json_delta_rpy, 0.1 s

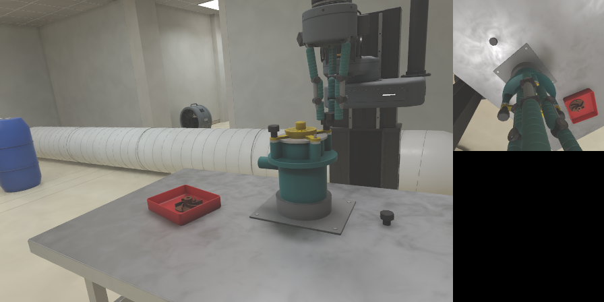R 573 34 1017, 0 0 -100, 100 7 0, 25. Camera 1204 192 1104, -81 -54 -23, -54 84 -9

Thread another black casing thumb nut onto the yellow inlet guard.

{"arm": {"position": {"x": -1.1, "y": -9.6, "z": -2.7}, "rotation": {"roll": -0.2, "pitch": -0.3, "yaw": 8.8}, "grip": 0.13}}
